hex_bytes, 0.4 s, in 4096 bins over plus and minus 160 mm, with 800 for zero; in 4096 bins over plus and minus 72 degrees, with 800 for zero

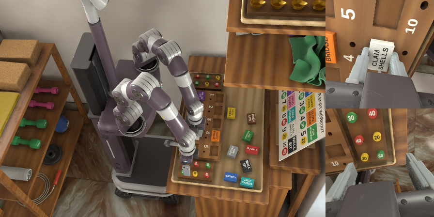R -40 1521 781, -1 100 1, -17 1 -99, 94. L 0 1618 995, -1 100 1, -99 -1 17, 39. Base. Camera 2443, -8 81 58, 99 10 0

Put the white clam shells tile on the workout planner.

7FF8058018008008000008047F8826800800800B14800800800
